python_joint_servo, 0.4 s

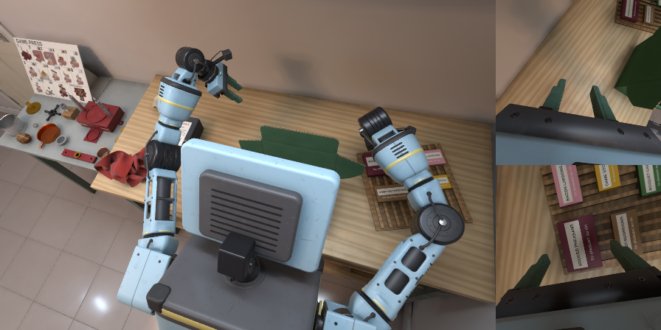R joints 134 33 -94 73 -102 101 107, 649 -302 103, 14 -34 -93, -93 -36 -1, 110. L joints 130 23 -51 43 -91 101 -46, 691 214 251, 19 -52 -83, -94 -34 0, 46. Torso joints 329. Base. Camera 68 -144 1034, 41 27 -87, 30 -94 -15
right.servo_j([2.336, 0.569, -1.649, 1.272, -1.778, 1.761, 1.861])
right.gripper.move(0.110)
left.servo_j([2.261, 0.402, -0.882, 0.754, -1.591, 1.767, -0.795])
left.gripper.move(0.046)
torso.move(0.329)
base.move(0.000, 0.000, 0.000)

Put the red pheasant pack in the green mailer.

right.servo_j([2.316, 0.580, -1.653, 1.297, -1.786, 1.743, 1.880])
left.servo_j([2.262, 0.401, -0.882, 0.753, -1.591, 1.768, -0.795])
